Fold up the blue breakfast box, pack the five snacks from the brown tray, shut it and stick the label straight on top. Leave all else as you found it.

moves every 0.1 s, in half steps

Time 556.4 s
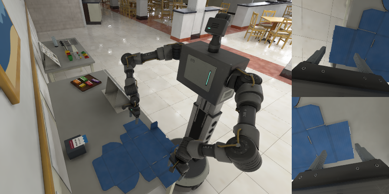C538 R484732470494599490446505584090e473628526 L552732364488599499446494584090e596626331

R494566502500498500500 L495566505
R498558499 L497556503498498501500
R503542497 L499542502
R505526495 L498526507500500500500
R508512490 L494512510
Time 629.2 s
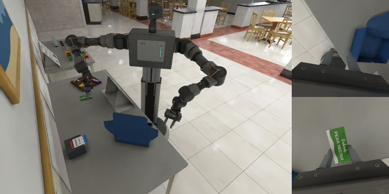C538 R380713519486598489461504592047e359609564 L547713438471595485405474518041e621622466

R589482380493468498500
R596480382493468498500
R603476391493470498500e540490365
R610474395495470497500e548488364
R617474404495470497500e558488370
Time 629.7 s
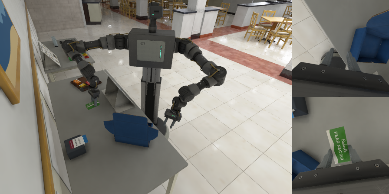C538 R405708488492598481436510577047e366608530 L547713438471595485405474518041e621622466

R623474412495470497500
R626476422496470499500
R632478429498470499500
R636484436500472500500e599492386
R639490439500474500500e612490393
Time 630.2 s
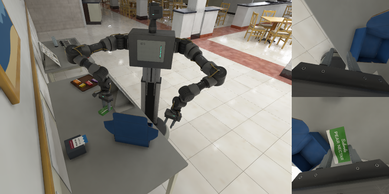C538 R436702469499598478419512558047e386607501 L547713438471595484405474518041e621622466

R640496445501474502500
R643504448499474502500
R641512455499474504500
R640520457500474506500
R638528458502474508500e647524445
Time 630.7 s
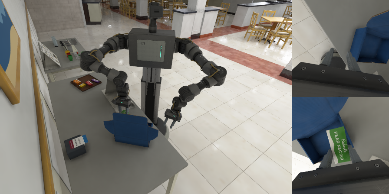C538 R471705456500598479408509539047e417609480 L547713438471595485405474518041e621622466

R635536457502476508500e648524457
R628542459500478508500e650530471
R620546461498480509500e641532484
R595554468498484507500
R563562474499488504500
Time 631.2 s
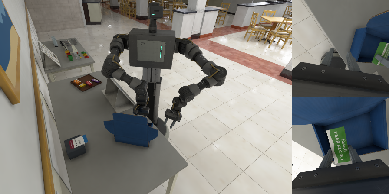C538 R501715446497598480402502522047e452617473 L548713438471595485405474518041e621622466

R530574481
R507586488498498501500
R494588493
R493582496498500501500
R495564497
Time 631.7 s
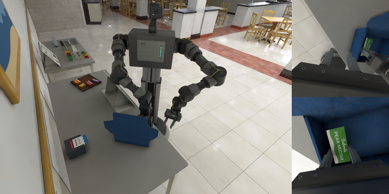C538 R505735443497598480402501519047e462631477 L547713438471595485405474518041e621622466

R498546499498500501511
R496524499
R496510501500500500500
hold
hold
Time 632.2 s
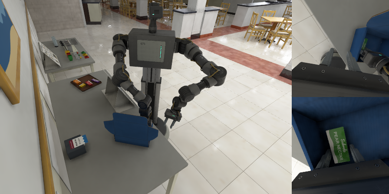C538 R505742443496598480402500519058e463636478 L547713438471595485405474518041e621622466

hold
R501454504
R502408508
R501378510e468410474
R492386515e469414479
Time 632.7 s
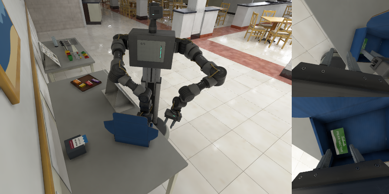C538 R505725445497598479402501519058e459626475 L547713438471595485405474518041e621622466

R457402524498504501500
R418420535496508499500
R382442545496512499500
R364456548498512501500
R356468550501514502500e370466523
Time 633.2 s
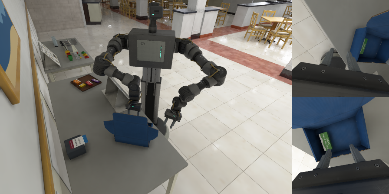C538 R482709454495597476403502526058e436612474 L547713438471595485405474518041e621622466

R355476552502516501500e373470535
R357484554505518503500e375478543
R354490559507520502503e374480553
R357494562509520502500
R358496566510522499500
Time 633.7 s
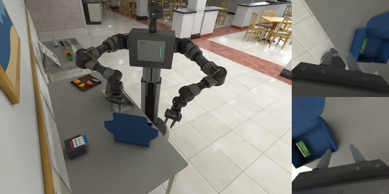C538 R447705468491598481409499541061e405607486 L548713438471595485405474518041e621622466

R364498573510522499500
R369500575510524497500
R374502584507524496500
R377500588507526494500e390494630
R383500594505526495500e402496641
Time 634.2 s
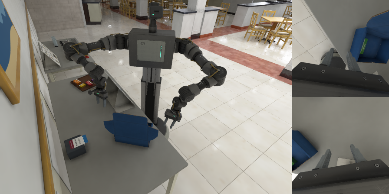C538 R416705487492599490419499559061e376606512 L547713438471595485405474518041e621622466

R388500597504528493500e414500656
R391498602502530493500e423504673
R394498606500530494500e441508684
R399496609498532494500e460512694
R402496612496534495500
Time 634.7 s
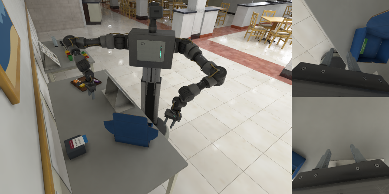C538 R390705513496600492437504577061e359607555 L547713438471595485405474518041e621622466

R403496614495534497500
R404496618496534499503
R408496619496536499500
R411496622496538499500
R413496621496538501500e557506648
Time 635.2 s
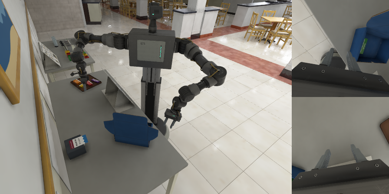C538 R367704542494599489463508592064e364609601 L547713438471595485405474518041e621622466

R414498625497540503500e563504632
R416500625497542505500e565502615
R417500627497542505500e564498598
R419502626500542506500e556500576
R420508630502544506500e550498563
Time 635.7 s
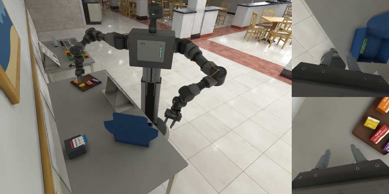C538 R347704573487599490497510599064e380610627 L547713438471595485405474519041e621622466

R420512630502546506500e542504547
R422516629502546506500
R423526627504548505500
R422534625507550504503
R423548619509550504500e487532483
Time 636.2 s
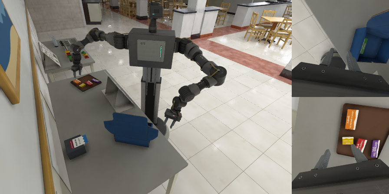C538 R328710605482598499536507593067e386611634 L548713438471595484405474518041e621622466

R424558610511548501500e473544464
R432568591513546501500e460558445
R442568570512540499500
R465546539510524499500
R485518512506510500500
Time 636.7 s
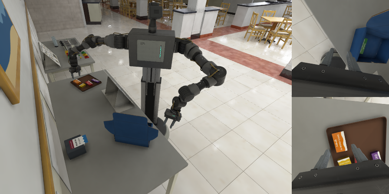C538 R315724623485598512563500578067e378623623 L547713438471595484405474518041e621622466

R498500499
R499496498501500502500
R499498498
R498516499
R497548497e506550484
